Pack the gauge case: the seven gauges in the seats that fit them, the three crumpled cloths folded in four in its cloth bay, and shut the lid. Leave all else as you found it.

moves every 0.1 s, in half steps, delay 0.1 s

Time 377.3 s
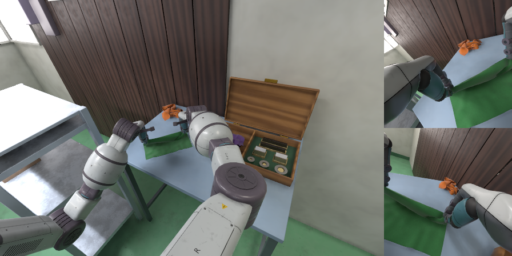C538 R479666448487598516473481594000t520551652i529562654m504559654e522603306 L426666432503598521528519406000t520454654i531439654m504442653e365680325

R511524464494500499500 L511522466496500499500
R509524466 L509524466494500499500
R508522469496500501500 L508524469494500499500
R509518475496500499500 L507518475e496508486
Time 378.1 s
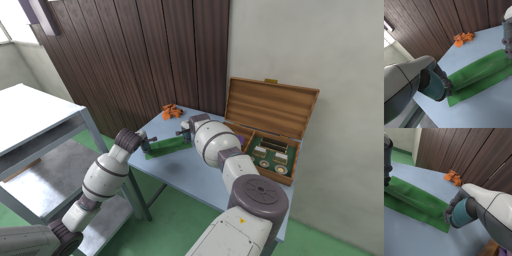C538 R482673437488599511472486595000t520551652i529562654m504559654e530605299 L429673421504599516528514405000t520454654i531439654m504442653e365684318

hold
hold
R500500500t505525489i500486494m503496497 Lt505470487i498516492m502503497
Rt503502497i501504499m501511500 Lt503493496i499496499m501488501
Rt501480501i501519501m500521501 Lt502515500i499477501m500479502
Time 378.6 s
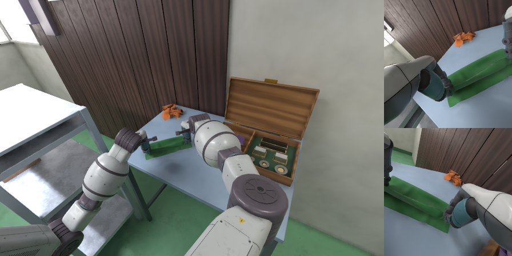C538 R482673437488599511472486595000t521552652i530563655m505560654e530605299 L429673421504599515528514405000t520453653i530438655m504440653e365684318

Rt500475502i500523501m501524501 Lt502522501i500480500m500472502
Rt500475502i500520500m501517500 Lt501523501i500475499m501479500
Rt500489500i500512499m501512500 Lt500511500i500488499m501489500
Rm500506500 Lt500503500i500495500m501497500
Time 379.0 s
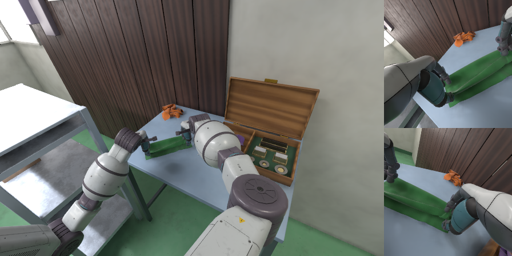C538 R482673437488599511472486595033t521530654i530584655m506584655e530605299 L429673421504599515528514405036t521471653i530416655m505414655e365684318

Rm500503500 Lt500499500
Lt500499500
hold
hold
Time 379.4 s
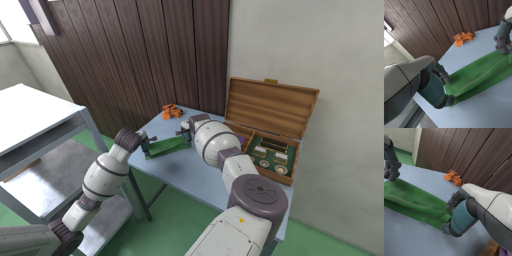C538 R482673437488599511472486595042t521526653i530589654m506589654e530605299 L429673421504599515528514405042t521473653i530411655m506411655e365684318

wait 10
R502502498498500498500 L500498500
R501504496494500497500 L500496500498500500500
R499506496491500493500e492480513 L500492502496500501500
R499506494488500489500 L501492504494500501500
